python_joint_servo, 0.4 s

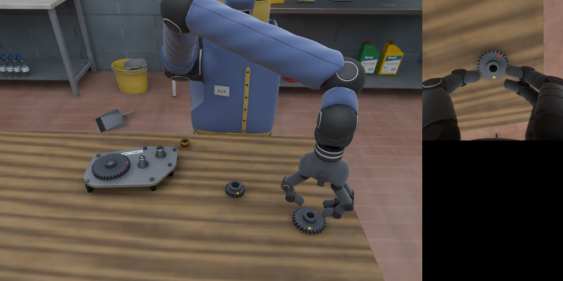R joints 131 -7 -119 75 -68 47 98, 783 217 922, 0 0 -100, 30 96 0, 45, tips 0 -35 158, 15 33 160, -15 33 160. Torso joints 381. Base. Camera 1334 2 1546, -79 -7 -61, -8 100 0
arm.servo_j([2.279, -0.116, -2.080, 1.308, -1.181, 0.827, 1.707])
arm.gripper.move(0.045)
arm.move_thumb(0.000, -0.035, 0.158)
arm.move_index(0.015, 0.033, 0.160)
arm.move_middle(-0.015, 0.033, 0.160)
torso.move(0.381)
base.move(0.000, 0.000, 0.000)

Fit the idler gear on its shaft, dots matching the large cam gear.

arm.servo_j([2.269, -0.112, -2.077, 1.317, -1.177, 0.812, 1.714])
arm.gripper.move(0.044)
arm.move_thumb(0.000, -0.034, 0.159)
arm.move_index(0.015, 0.031, 0.159)
arm.move_middle(-0.015, 0.031, 0.160)
base.move(0.000, 0.000, -0.001)
